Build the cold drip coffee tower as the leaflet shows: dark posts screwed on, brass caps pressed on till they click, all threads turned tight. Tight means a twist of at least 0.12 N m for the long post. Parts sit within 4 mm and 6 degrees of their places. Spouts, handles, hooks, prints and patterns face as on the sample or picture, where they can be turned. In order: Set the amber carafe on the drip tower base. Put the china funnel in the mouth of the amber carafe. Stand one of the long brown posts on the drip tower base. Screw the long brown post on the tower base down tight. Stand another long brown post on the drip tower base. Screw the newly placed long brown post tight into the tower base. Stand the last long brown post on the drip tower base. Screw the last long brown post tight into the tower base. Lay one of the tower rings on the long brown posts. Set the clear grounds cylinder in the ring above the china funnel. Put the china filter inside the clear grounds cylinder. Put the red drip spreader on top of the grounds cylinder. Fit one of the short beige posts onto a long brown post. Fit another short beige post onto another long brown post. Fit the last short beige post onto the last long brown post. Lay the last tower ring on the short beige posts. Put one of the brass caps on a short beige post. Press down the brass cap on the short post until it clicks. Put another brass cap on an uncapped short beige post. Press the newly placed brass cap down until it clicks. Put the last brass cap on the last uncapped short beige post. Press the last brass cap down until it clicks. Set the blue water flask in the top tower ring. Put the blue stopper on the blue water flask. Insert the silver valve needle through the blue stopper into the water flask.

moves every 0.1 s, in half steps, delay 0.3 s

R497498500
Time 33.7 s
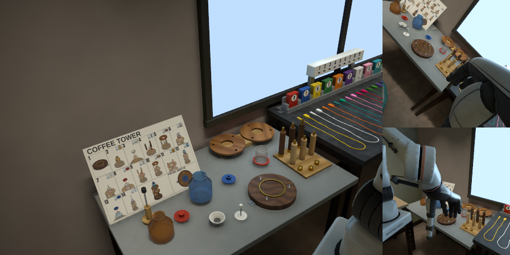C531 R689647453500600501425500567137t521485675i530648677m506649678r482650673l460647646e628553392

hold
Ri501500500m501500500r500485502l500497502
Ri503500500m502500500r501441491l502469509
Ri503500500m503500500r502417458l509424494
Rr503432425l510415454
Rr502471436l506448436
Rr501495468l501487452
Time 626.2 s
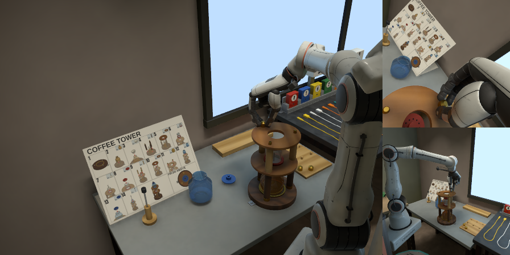C531 R558654512500600500415500553011t522550677i534581678m509583678r486561579l469559572e584576397

Rt500498500i500503500m500502500
Rm500502500r499500500l501500500
Rt500498500i500502500m500502500
Rt500498500i500501500m500501500
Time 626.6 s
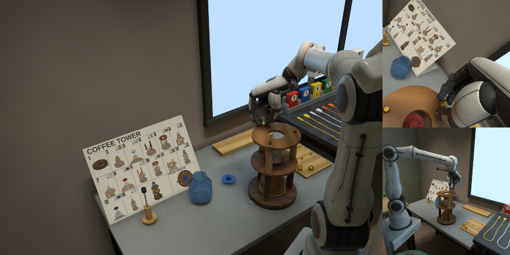C531 R558654512500600500415500553015t522548677i534583678m509585678r487561579l468559572e584576397

hold
Rt500498500
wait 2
R499494499t501499500
R499484499t501500500
R500476500t500501500r500498503l501499502
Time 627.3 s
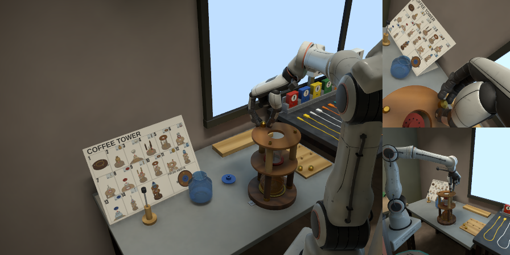C531 R558654512500600500415500553020t522546677i534586678m509587678r486561579l468559572e584576397

R501474501t499501500r500497509l502497507
R501482504500500497500r500499507l501498505
R500490503r500499504l501497505
R500498500m500499499r500500503l501498504
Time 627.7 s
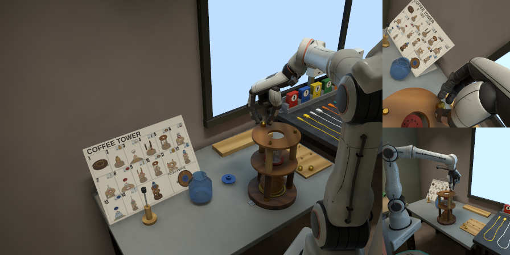C531 R558651512500600500415500553019t522546677i534586678m509587678r486559581l469558573e584576397

Rl501498504
Rr500500503l501500503
Rt500506500i500495500m500496500r500499505l500501503
Rr500499504
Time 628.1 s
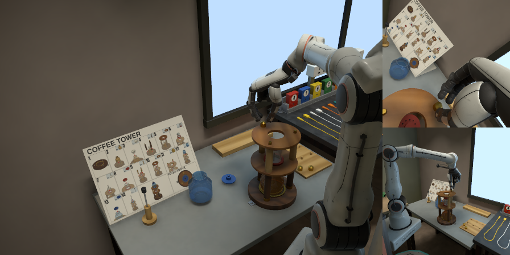C531 R558649513501600500415501553019t522546677i534586678m509586678r486558589l470555581e584576397

Rt500506500i499495500m500496500
Rt500505500i499495500m500496500
Rt499505500i500495500m500496500
Rt499505500i500495500m500496500
